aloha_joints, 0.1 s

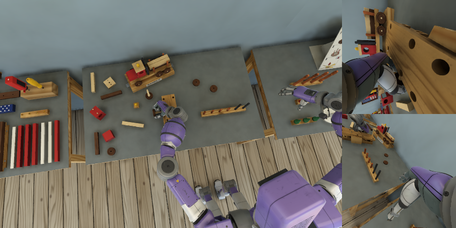R joints 92 76 -44 95 94 -76 -12, 509 -382 236, 0 0 -100, 88 48 0, 96, tips 15 -12 123, 21 106 124, 4 106 125, -13 107 122. L joints 107 28 -101 62 36 -70 30, 685 309 45, -5 72 -69, -99 5 13, 26, tips 15 -18 124, 16 -75 125, 7 -44 64, -10 -42 56. Torso joints 428. Base. Camera 370 289 1181, 24 -6 -97, -26 -96 0
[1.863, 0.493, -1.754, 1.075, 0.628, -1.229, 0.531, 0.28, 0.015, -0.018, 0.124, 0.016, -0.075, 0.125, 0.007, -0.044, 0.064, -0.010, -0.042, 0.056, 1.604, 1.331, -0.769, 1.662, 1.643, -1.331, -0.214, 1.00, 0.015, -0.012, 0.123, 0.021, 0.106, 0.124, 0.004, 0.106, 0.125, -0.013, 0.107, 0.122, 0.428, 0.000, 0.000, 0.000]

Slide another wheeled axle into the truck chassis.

[1.864, 0.504, -1.736, 1.079, 0.650, -1.222, 0.531, 0.12, 0.017, -0.033, 0.121, 0.017, -0.060, 0.122, 0.007, -0.045, 0.063, -0.010, -0.043, 0.056, 1.604, 1.331, -0.769, 1.663, 1.643, -1.331, -0.213, 1.00, 0.015, -0.012, 0.123, 0.021, 0.106, 0.124, 0.004, 0.106, 0.125, -0.013, 0.107, 0.122, 0.428, 0.000, 0.000, 0.000]
